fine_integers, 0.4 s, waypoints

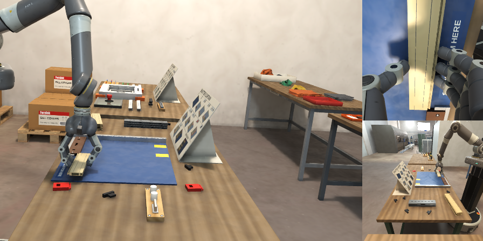R 365 -350 34, -3 -5 -100, -94 35 1, 46, tips 0 -36 176, 30 34 178, 0 34 178, -30 33 178. Base. Camera 44 -1709 541, 46 86 -23, 89 -46 9
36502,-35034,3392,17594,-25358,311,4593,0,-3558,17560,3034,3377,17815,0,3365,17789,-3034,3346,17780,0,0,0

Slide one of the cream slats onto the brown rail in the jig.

36779,-34295,2775,17632,-25319,335,3110,0,-2262,17260,3034,2618,17632,0,2709,17660,-3034,2550,17614,-12,0,-1
